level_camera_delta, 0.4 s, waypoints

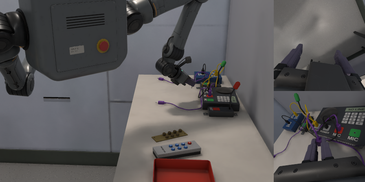R 264 531 1550, 68 54 50, 44 26 -86, 15. L -482 516 1584, 0 100 0, 81 0 59, 94. Base. Camera 1416, 0 35 94, 100 1 0

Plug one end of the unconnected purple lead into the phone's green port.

R544500443485510483493 L500500500500500500500 B500500500
